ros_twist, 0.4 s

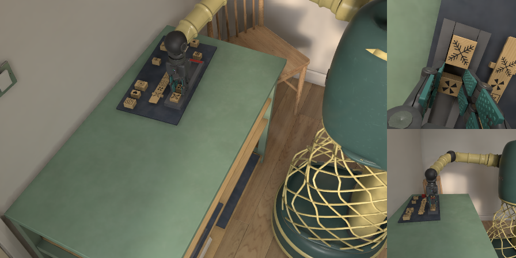R 755 54 48, -1 0 -100, 100 0 -1, 34. Camera 231 1181 1272, 25 -59 -77, -94 -35 -3

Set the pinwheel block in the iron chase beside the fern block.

twist: {linear: {x: 0.000, y: 0.000, z: 0.001}, angular: {x: 0.00, y: 0.00, z: 0.00}}
gripper: {position: 0.046}
